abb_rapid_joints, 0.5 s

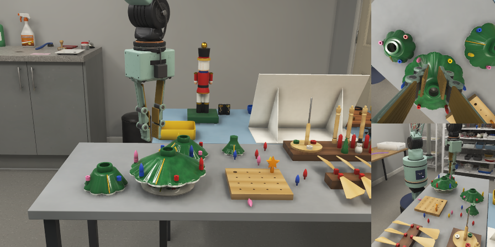R joints -2 27 119 0 34 -74, 667 20 153, 0 0 -100, 97 -25 0, 25. Torso joints 16. Base. Camera -134 -677 513, 78 55 -30, 58 -81 1
MoveAbsJ [-1.7,26.9,118.6,0.3,34.3,-74.1], vmax, fine, tool0;
g_MoveTo 24.9;
Set_torso [15.7];
Set_base [0.0,0.0,0.0];

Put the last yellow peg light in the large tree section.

MoveAbsJ [4.9,33.9,105.0,-0.1,41.2,-89.9], vmax, fine, tool0;
